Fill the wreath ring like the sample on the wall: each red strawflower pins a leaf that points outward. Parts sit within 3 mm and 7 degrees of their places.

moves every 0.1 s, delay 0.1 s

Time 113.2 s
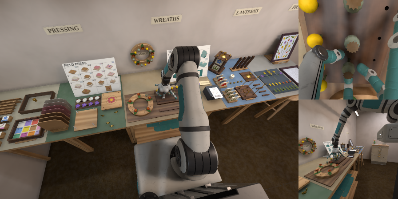C556 R530723415500600500436500423034t500475647i610465632m515520646r486520647l387463629e534579353

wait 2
Rt500504500m498497500r502497500
Rt500507500m496495500r504494500
Rt500510500m494492500r506492500
Rt500511500m493491500r507491500
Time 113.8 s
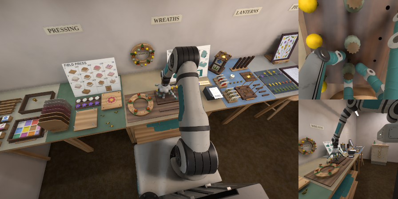C556 R530723415500600500436500423023t500482647i610465632m512516647r489516647l387463629e534579352

Rt500502499i503499497m499498499r501498499
Rt500503499i501499499m498497499r502497499l502501502
Rt500503500i503499497m499498500r502498500l500501500
Rm498497500r502497500l500500499
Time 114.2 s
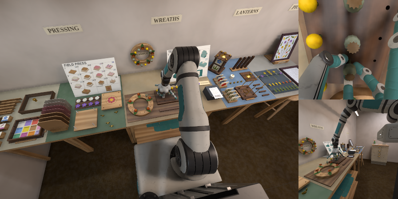C556 R530723415500600500436500423011t500487646i610465632m508512646r492511646l388464630e534579352

Rt500501500i503499497m499498500r501498500l499500499
Rt500502499i502499498m498498499r502498499l501500501
R501497499t500501500i503499497m499499500r501499500l499500500
R500494499t500501499r501499499
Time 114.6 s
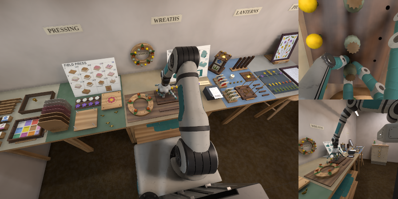C556 R530722415500600500436500423006t500490646i610464632m507509646r493509647l388464630e534579352

R500489500t500501499i501500499m499499499r501499499l502501502
R500484500t500502499i500499500r502498499
R501481499i499500500m498499499l502500502
R501478499l501500501
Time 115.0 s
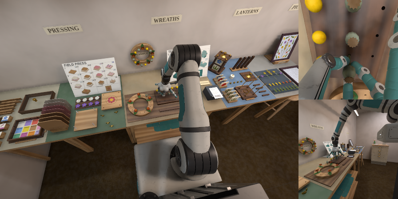C556 R530716415500600500436500423005t500491645i609464633m507509646r493508646l391465633e534574350

R496481494499505501500
R488489486499514501500i498501502
R481496480499523501500
R478498477499530501500
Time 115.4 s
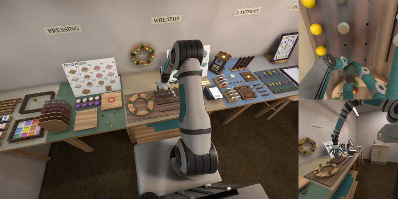C556 R524711409499600499418498442004t500491646i607465634m507509646r494508646l391465633e532569347

R477499476499534502500i498501502
R477499476499537502500
R478499476500538501500
R478499476500538501500i500500499
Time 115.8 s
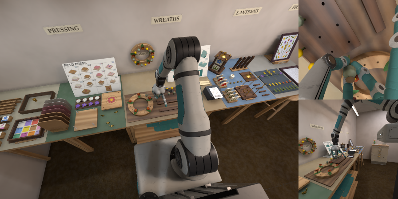C556 R513711398497600500400497495004t500491646i606466635m507509646r494508646l391465633e527564343

R478500477500536502500
R480500478500532502500i500500499
R482500480500527502500
R485501483500520502500
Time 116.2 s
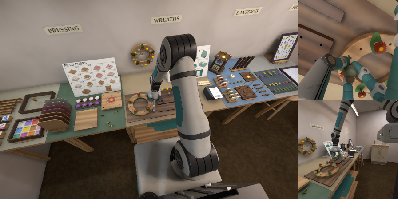C556 R504711389495600503409494540004t500491646i605466635m507509646r494508646l391465633e522560339

R490501488500513501500i500500501
R495501493500507501500
R498501496500503501500
hold
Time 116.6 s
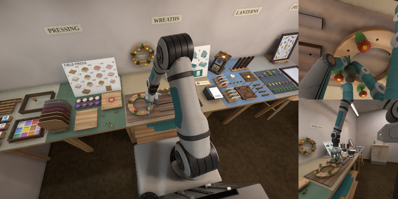C556 R502712387494600503413493549004t500491646i606466635m507509646r494508646l391465633e520560338

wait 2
Ri500500499
R501500499
R502503499
R503507499i501500500
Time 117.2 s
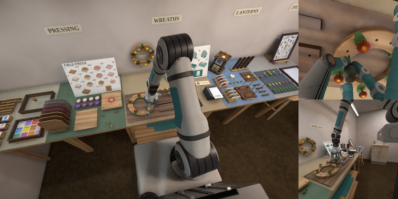C556 R502713387494600503413493549004t500491646i605466635m507509646r494508646l391465633e520560339

R502508499
R501507499
R501506500
R501504500i500499499
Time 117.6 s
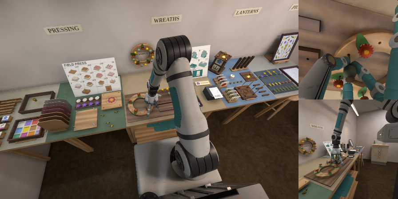C556 R502717387494600503413493549004t500491646i606466635m507509646r494508646l391465633e519563341

R501502499i501499499
Ri500500499
hold
Ri499500501
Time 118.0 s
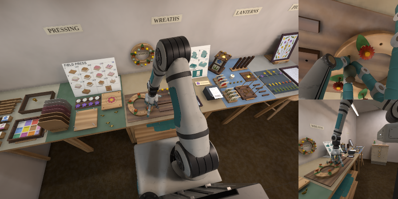C556 R502717387494600503413493549004t500491646i605466635m507509646r494508646l391465633e519563341

hold
R501502500
R501506499
R501507499i500500499
R501506499i501500499
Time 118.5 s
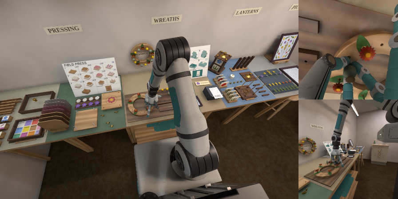C556 R502719387494600503413493549004t500491646i606465635m507509646r494508646l391465633e519565342

Ri500501500
hold
Ri499500501
hold
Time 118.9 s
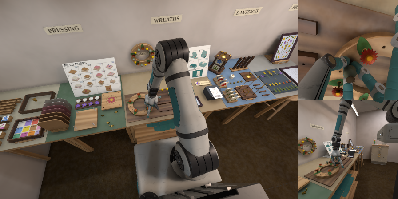C556 R502721387494600503413493549004t500491646i606466635m507509646r494508646l391465633e519566343

hold
Rm499500500r501500500
Rt500499500i500501500m500501500r500501500
Rr499501500
Rt500498500m501501500
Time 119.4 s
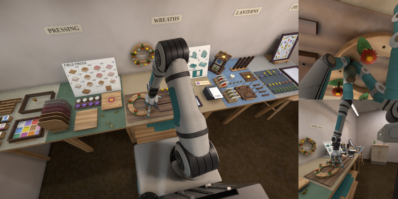C556 R502721387494600503413493549006t500491646i605466636m508510647r493509647l391465633e519566343

Rt500497500i502499498m501502500r498502500l499500499
Rt500493501i505498496m503505500r497505500l498499498
Rt500490501i506498495m505508500r495508500l497499497
Rt500488501i505498496m506510500r494510500
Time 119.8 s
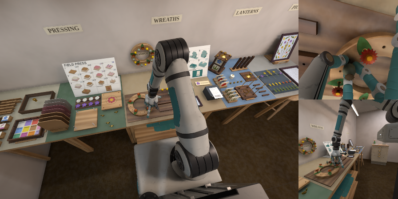C556 R502721387494600503413493549017t500484646i609465633m510514646r490512646l391465633e519566343

Ri503499497m505507500
Ri502499498l496499496
Rt500498500m501501500
R501498499i503499497
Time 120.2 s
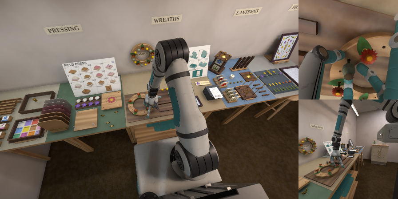C556 R502721387494600503413493549033t500476647i610464631m515520646r486520646l390465632e519566343

R501492499
R501484499
R502474499
R505468502500502500500
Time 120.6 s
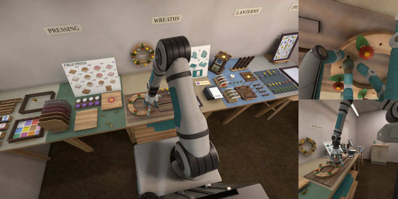C556 R502712387494600503413493549034t500475647i611464631m515520646r486520646l390465632e520561339

R519475513500510500500
R534485525500518499500
R543493531499524499500
R545498532498527499500
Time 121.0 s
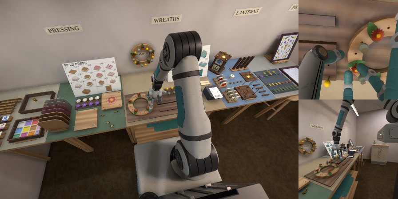C556 R515706396496600504428494569034t500475647i611464630m515520646r486520646l390465632e528558339

R544499532498529498500
R543499531499529498500
R541500529499525499500
R536501526499521499500
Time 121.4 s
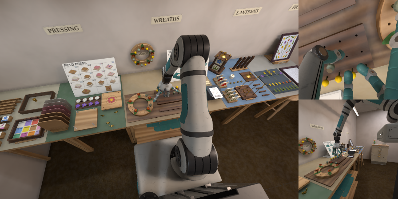C556 R534707410499600502463498593034t500475647i611464630m515520646r486520646l390465632e537565345

R527505519499515499500
R518510512498508499500
R509510506499504499500
R504507502
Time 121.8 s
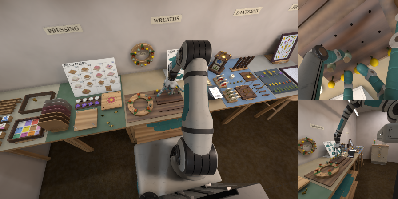C556 R542710416500600499478501598034t500475647i611464630m515520646r486520646l390465632e541571349

R501503500
hold
hold
hold
R501510499
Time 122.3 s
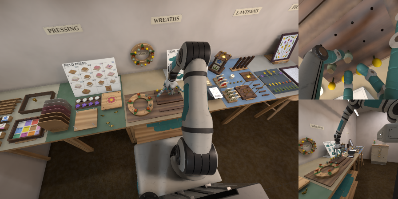C556 R542711417500600500478500598034t500475647i611464630m515520646r486520646l390465632e541572349

R502521499
R502522500
R502517500
R502512499
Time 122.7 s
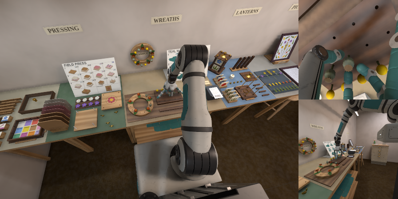C556 R543719417500600500478500598034t500475647i611464630m515520646r486520646l390465632e541579352

R501508499
hold
R500500499
hold
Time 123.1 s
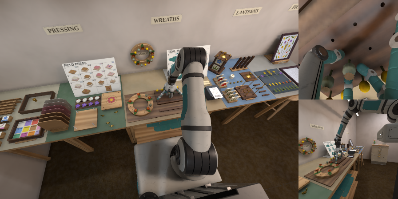C556 R543723417500600500478500598034t500475647i611464630m515520646r486520646l390465632e541580353

hold
Rt500504500i501499499m498498500r502498500l497499497
Rt500507500m496495500r504495500
Rt500510500m494492500r506492500
Rt500511500i501500499m494491500r506491500
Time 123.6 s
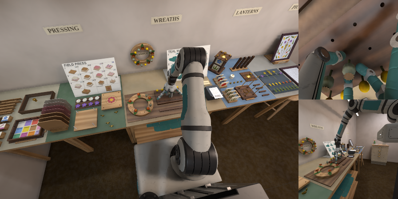C556 R543723417500600500478500598023t500482647i612463630m512516647r489516647l390465632e541580353

Rt500505500m494492500r503495500
Rt500505500m497496500r503495500
Rt500502499m499499499r501498499
Rt500504499i500501500m499499499r502498499l499499499
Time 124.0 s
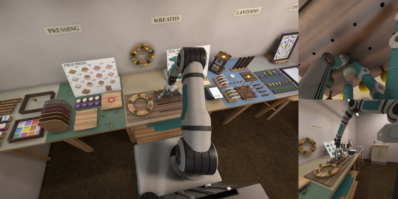C556 R543723417500600500478500598008t500489647i611464631m507510647r492510647l390465632e541580353

R501497499t500501500i502499498m499498500r502498500l497499497
R501494499t500502499i501500499m499498499r502498499l498499498
R501489499i501499499m498498499l500500499
R501484499t500502499i499500501l501500500
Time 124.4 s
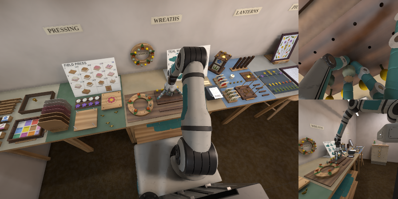C556 R543720417500600500478500598005t500491646i610464632m507509646r493509646l390464632e541578352

R501480499l501500500
R500478499
R496476496501501500500l497499498
R488474490501502501500i499500501
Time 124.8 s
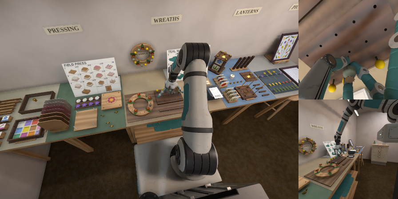C556 R542710416500600501479499598004t500491646i610464632m506508646r494508646l394465635e541571349

R476474481501504501500
R462479471501507500500
R452486464501509500500
R448492461501510500500l501500501
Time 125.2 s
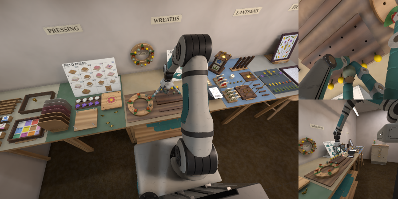C556 R527702405500600503488497599004t500491646i609464633m506508646r494508646l391465633e533559340

R448496460501511500500
R448499460501511501500m500498500
R448501460501512501500l500500499
R448504460500512501500m499498499r501499500
